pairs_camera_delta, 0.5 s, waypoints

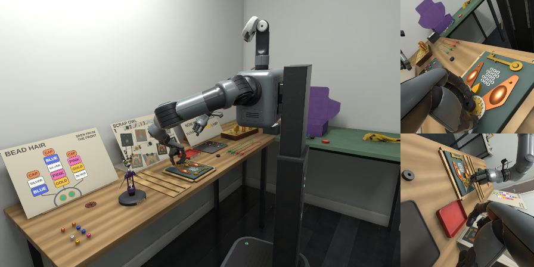R -15 3 1651, -35 82 45, -41 29 -86, 29, tips 17 15 108, 27 77 109, 6 44 74, -13 40 67. L -124 154 1363, 3 96 27, -81 18 -55, 32, tips 17 -22 124, 26 -72 125, 6 -71 125, -13 -40 67. Base. Camera 1378, -4 -96 -28

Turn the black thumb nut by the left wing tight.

R: position x=+0 y=+0 z=+0 grip=-1 thumb thumb_x=+0 thumb_y=+0 thumb_z=+0 index index_x=+0 index_y=+0 index_z=+0 middle middle_x=+0 middle_y=-1 middle_z=-1 ring ring_x=+0 ring_y=+0 ring_z=+0 | L: position x=+3 y=+3 z=-1 rotation rx=-1.0 ry=-46.5 rz=-13.7 thumb thumb_x=+0 thumb_y=+0 thumb_z=+0 index index_x=+0 index_y=+0 index_z=+0 middle middle_x=+0 middle_y=+1 middle_z=+0 ring ring_x=+0 ring_y=-1 ring_z=+0 | base forward=+0 left=+0 turn_left=+0.0
